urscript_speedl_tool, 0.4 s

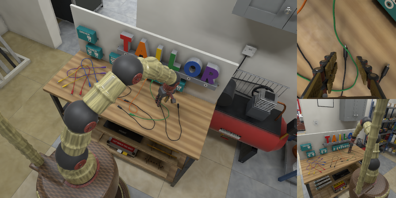R 182 1104 758, -7 99 15, 91 0 42, 46. Base. Camera 1164, 7 82 57, 100 -9 0

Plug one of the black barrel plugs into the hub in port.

speedl(in_tool([-0.090, 0.163, -0.039, -0.12, -0.03, 0.74]), a=5)
rq_move(167)
set_base([0.000, 0.000, 0.000])
